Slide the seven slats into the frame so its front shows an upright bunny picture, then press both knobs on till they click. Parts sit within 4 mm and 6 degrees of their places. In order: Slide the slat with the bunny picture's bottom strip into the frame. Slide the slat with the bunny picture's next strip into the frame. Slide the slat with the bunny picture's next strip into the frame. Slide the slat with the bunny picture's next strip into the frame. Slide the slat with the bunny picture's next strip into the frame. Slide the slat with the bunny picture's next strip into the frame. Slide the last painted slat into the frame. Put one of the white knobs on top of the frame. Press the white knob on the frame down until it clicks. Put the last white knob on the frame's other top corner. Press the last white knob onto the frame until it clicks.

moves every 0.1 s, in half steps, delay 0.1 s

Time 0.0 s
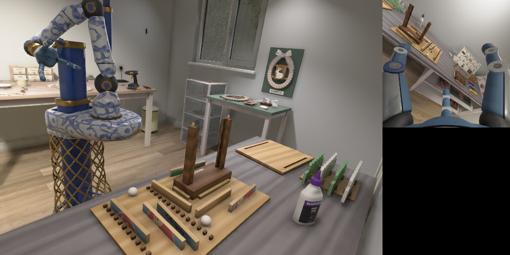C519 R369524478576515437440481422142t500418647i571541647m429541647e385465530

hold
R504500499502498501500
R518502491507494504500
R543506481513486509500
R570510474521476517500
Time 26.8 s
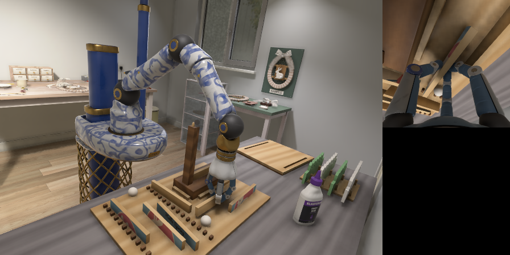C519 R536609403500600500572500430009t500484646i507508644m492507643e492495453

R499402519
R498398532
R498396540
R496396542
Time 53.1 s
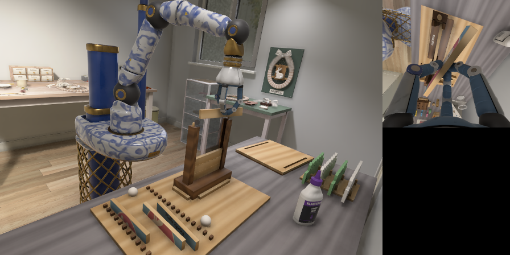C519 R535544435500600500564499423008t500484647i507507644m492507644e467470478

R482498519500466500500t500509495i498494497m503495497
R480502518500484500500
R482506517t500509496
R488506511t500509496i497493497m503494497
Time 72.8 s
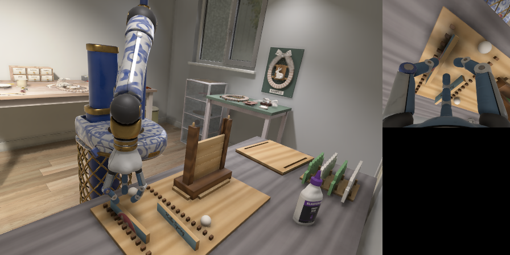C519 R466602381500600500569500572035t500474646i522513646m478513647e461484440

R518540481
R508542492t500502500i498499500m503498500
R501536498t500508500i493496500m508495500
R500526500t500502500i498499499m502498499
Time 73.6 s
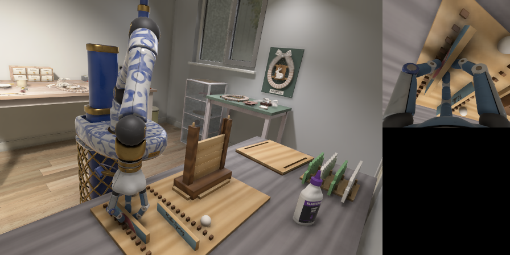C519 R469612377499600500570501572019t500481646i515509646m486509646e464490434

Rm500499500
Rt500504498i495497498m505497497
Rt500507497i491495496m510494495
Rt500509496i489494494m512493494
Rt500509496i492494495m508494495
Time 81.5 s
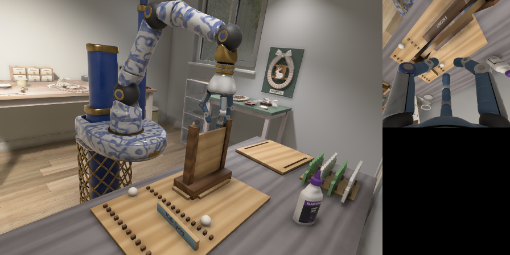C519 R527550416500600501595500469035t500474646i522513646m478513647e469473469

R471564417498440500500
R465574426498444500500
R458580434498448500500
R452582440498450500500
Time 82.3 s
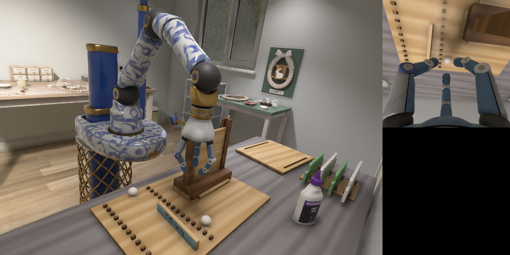C519 R509582388499600500589500545035t500474646i522513646m478513647e471482449

R451574469500466500500
R466564480500478500500
R483548490498488500500
R491532496
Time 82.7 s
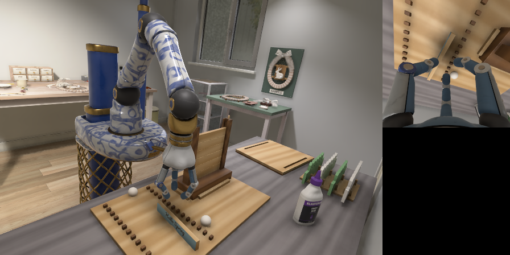C519 R499598382500600500577500564035t500474646i522513646m478513647e470487441

R498518499
R500506498
R500500500
hold
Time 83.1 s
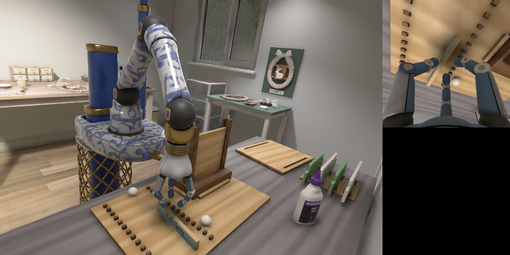C519 R499600381499600500577501564035t500474646i522513646m478513647e470488440

R500500500
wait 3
R505504495
R512512489
R520524482
R524534480501500498500
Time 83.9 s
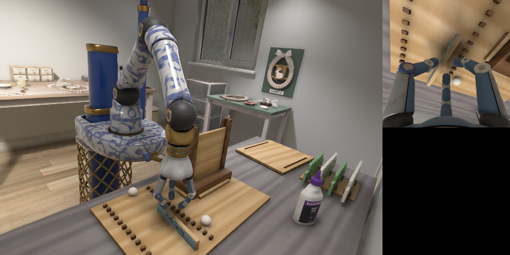C519 R501603379499600500577501564035t500474646i522513646m478513647e472491438

R517540485
R506540492t500502500i498499500m502498500
R501534498t500507500i493496500m507496500
R500526500i496497500m504497500
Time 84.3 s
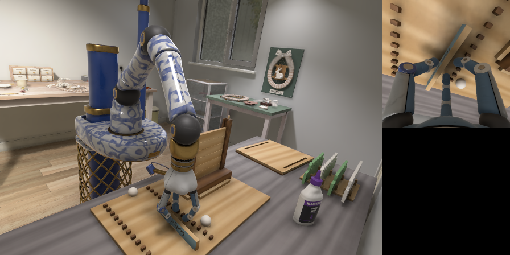C519 R503610377500600501577499564032t500475646i521512647m479512647e474497433

Rt500503499i495497498m505497498
R498504500t500501500i498499500m502499500
R500500500t500504500i496498500m504498500
Rt500503501
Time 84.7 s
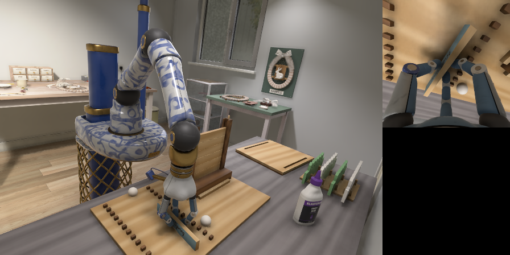C519 R503613377500600500577499564021t500480646i516509646m484509646e474497433

Rt500504500
Rt500501499i497498498m503498498
Rt500505497i493495496m507495496
Rt500508496i489493494m511493494
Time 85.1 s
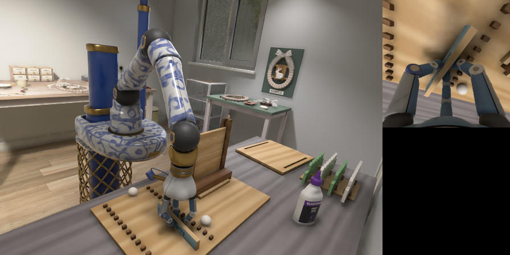C519 R503613377500600500577499564014t500482646i512508645m488507645e474497433

Rt500509496i492494495m509494495
Rt500510496i495494497m506494497
Rt500511495i498495498m503494498
Rt500509496i494495496m506494496
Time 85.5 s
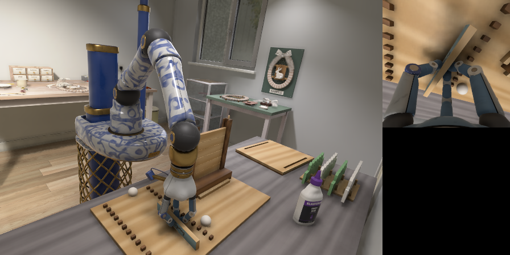C519 R503613377500600500577499564008t500483646i508507644m493506644e474497433

R500498500i494495496
R500488500
R500474500
R500450502
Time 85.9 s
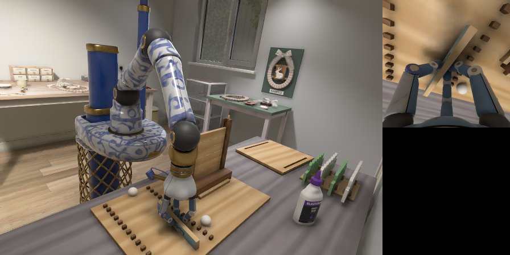C519 R503610377501600500577500564008t500483646i507507643m493507644e474496434

R506428507500504500500e498466532
R520416515500522500500
R537412526500540500500
R547416531500548502500
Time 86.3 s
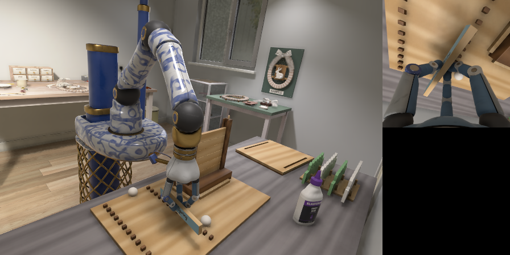C519 R506596379501600500584499555008t500483646i507507643m493507644e474488442

R550418535500550502500
R551418539500554500500
R548418543500556500500
R543422549500552500500
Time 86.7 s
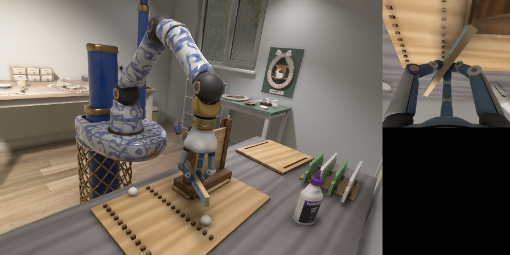C519 R518576388500600499599500515008t500483646i507507643m493507644e476483452

R541426554500550500500
R533426564502546500500
R527430572502542500500
R520436578500540500500
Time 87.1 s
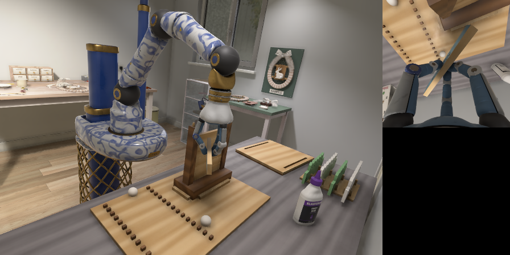C519 R525562400500600500599500484008t500483646i507507643m493507644e475477463

R516442580500540500500
R513444585502544500500
R510448586502544500500
R508456587502546501500
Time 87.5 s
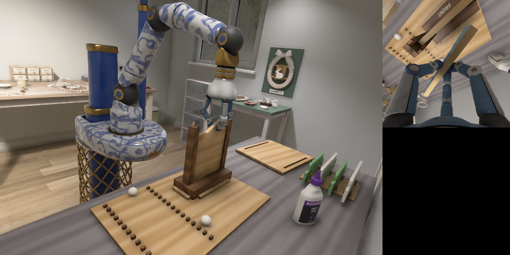C519 R528550417500600499589499455008t500483646i507507643m493507644e468471474

R507466583500546502500
R508482570500534500500
R508494556502522500500
R507502537
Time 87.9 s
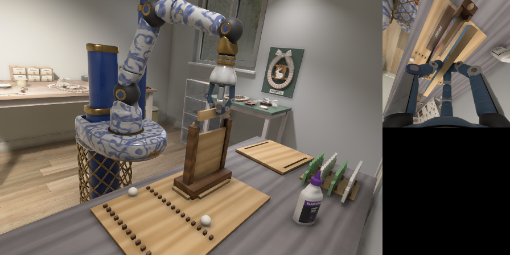C519 R530544435500600499572499431008t500483646i507507643m493507644e463468480

R508506525
R505504513
R503502505
hold
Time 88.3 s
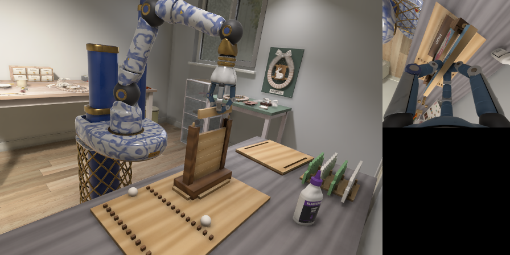C519 R532545438500600500572500430008t500483646i507507643m493507644e463468481

R500500500
hold
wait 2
R492504494498502500500i496494497
R485508489
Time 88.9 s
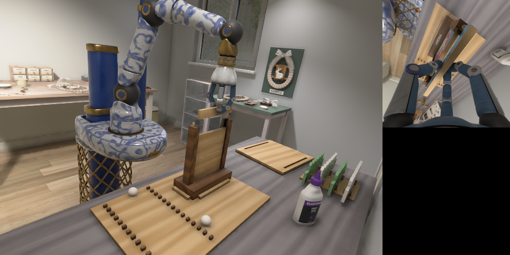C519 R531546438500600499571500430008t500483646i507507643m493507644e463468481

R487518491499500502500
R495526497
R500530500
R498530500
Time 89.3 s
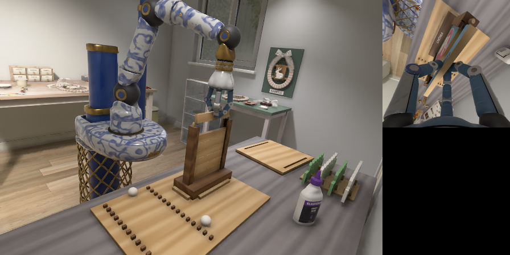C519 R529551437499600499571500430008t500483646i507507643m493507644e463468480

R498528500
R500526500
R502524500
R500522498
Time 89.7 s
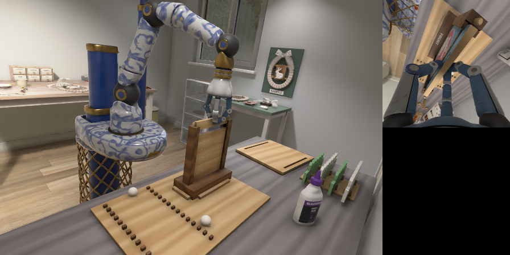C519 R529556437498600499571500430008t500483646i507507643m493507644e465469480

R500520498
R500518500
hold
R500504500
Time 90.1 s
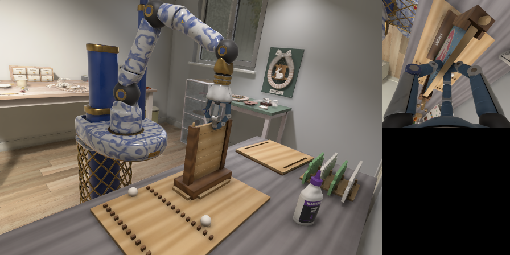C519 R530559437499600499571500430008t500483646i507507643m493507644e466469480

hold
hold
Rt500507497i496496497m504496497
Rt500502499i499499499m501499499
Rt500499500i501500500m499500500
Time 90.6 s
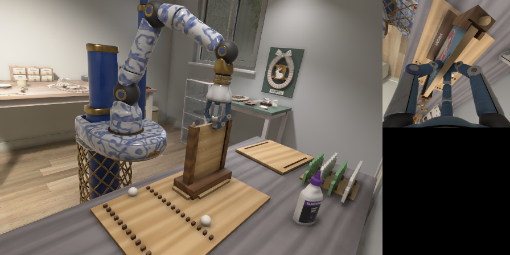C519 R530560437499600499571500430008t500483646i507507643m493507644e466469480

Rt500499500i501500500m499500500
Rt500498500i502501500m498501500
Rt500498500i503501500m498501500
Rt500494500i508503501m492504501
Rt500493500i510504502m489504502
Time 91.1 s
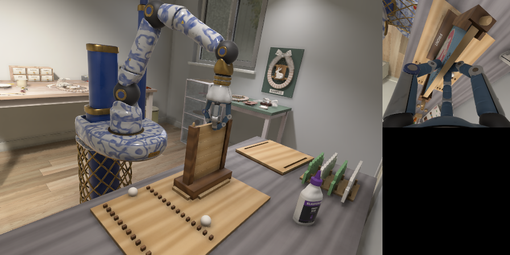C519 R530560437499600499571500430014t500480646i510508643m491508644e466470479

Rt500496500i510504502m490504502
Ri507503502m493502502
R500498500m496501501
R500492500
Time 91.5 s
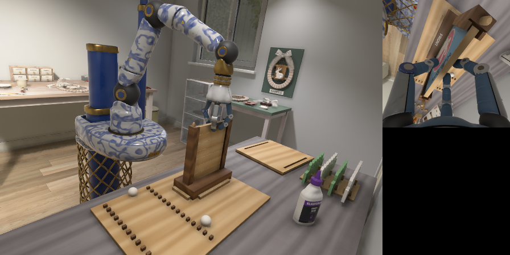C519 R530560437499600499571500430033t500474646i521513646m479512646e466469480

R500482500i502500500
R498468499i501500500m499500500
R493454498t500497500i504501500m496502500
R473440492
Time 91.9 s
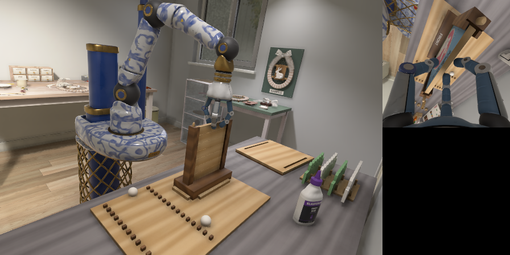C519 R529553436499600499571500430036t500474646i523513646m478513646e463469480

R447438487
R423464480
R408500478502502500500
R403528477
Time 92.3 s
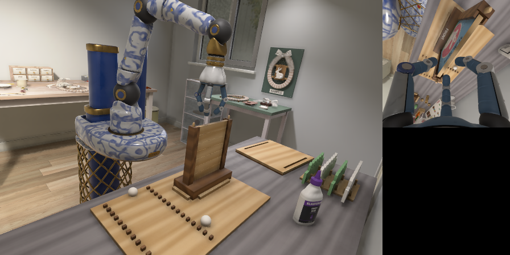C519 R517545434499600499571500430041t500472646i525514646m475515646e451465481

R405544475
R414556472
R422562470500500500500
R428568467
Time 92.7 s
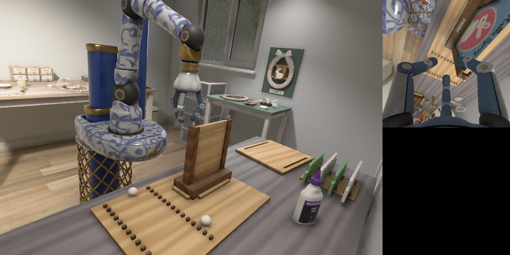C519 R496557427500600500571500429041t500472646i525514646m475515646e443464482

R431572464
R437576462
R441578463
R441578461
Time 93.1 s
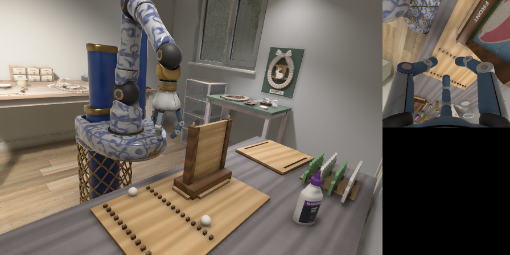C519 R481574419500600500571500429041t500472646i525514646m475515646e447465478

R443576461e552516462
R443578463
R448578466
R458570472500500500500
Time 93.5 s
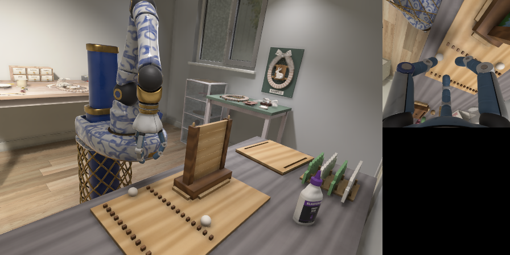C519 R471588412500600500571500429041t500472646i525514646m475515646e458469468

R472560480
R485546489
R493532496
R498516499
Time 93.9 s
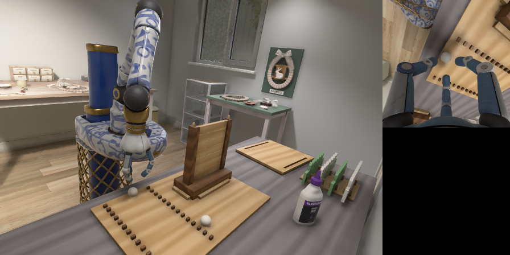C519 R465601409500600500571500429041t500472646i525514646m475515646e463474459

hold
hold
hold
R500500500
hold
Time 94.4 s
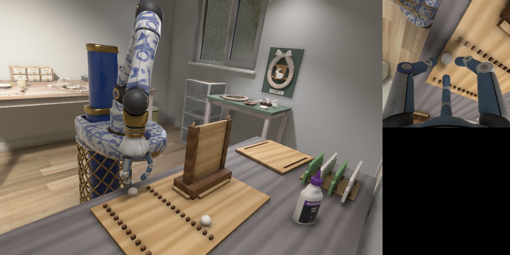C519 R465602409500600500571500429041t500472646i525514646m475515646e463474458

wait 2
R500508498
R499518494
R498528492
R499534494
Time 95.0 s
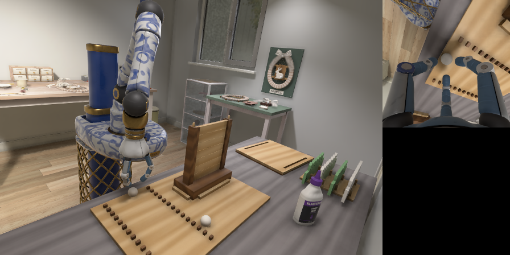C519 R465605408500600500571500429041t500472646i525514646m475515646e464476455

R501536496
R500536500t500502500i498500500m502499500
R500530500t500507500i493497500m507496500
R500522500t500511500i491495500m510494500
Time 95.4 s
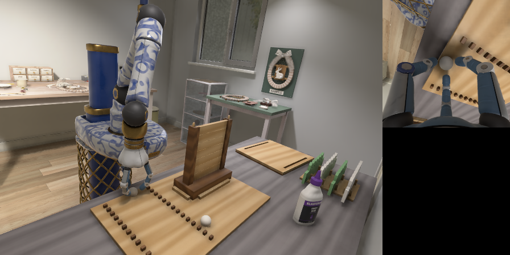C519 R465613407500600500571500429037t500474646i523514646m477513646e466480449

R500512500t500510500i491494500m510494500
Rt500503499i495497498m505497498
Rt500510494i485492491m514492491
R500502500500498500500t500518489i476486484m523486484
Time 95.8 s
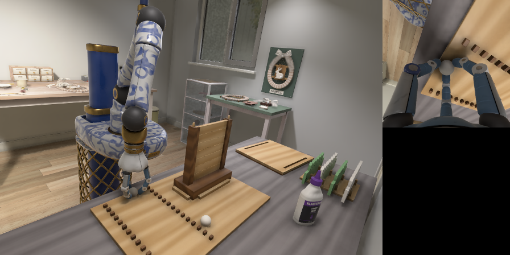C519 R465614407500600500571500429026t500479646i519511646m482510646e466481448

Rt500520490i476486485m525486484
Rt500519490m524487485
hold
hold
hold
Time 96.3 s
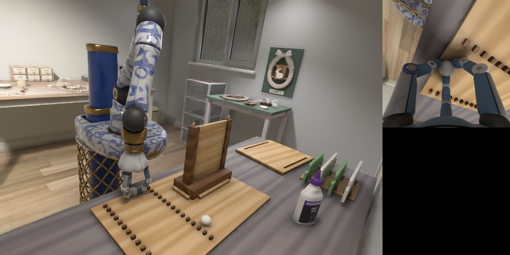C519 R465615407500600500571500430024t500480645i518510645m482510646e466481448

R500486500
R500470500
R502446501
R509424502
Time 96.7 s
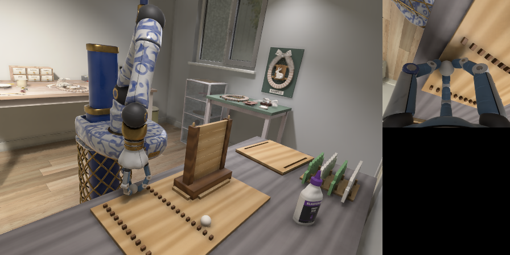C519 R465606407500600500571500430024t500480645i518510645m482510646e465477453

R522410507
R535406510
R544406511
R548404510
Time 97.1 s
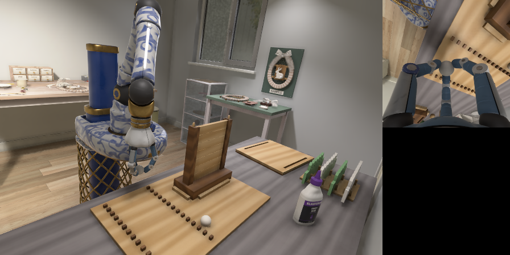C519 R473586409500600499571499430024t500480645i518510645m482510646e459470467

R549406512
R549406512
R551406512
R552406511
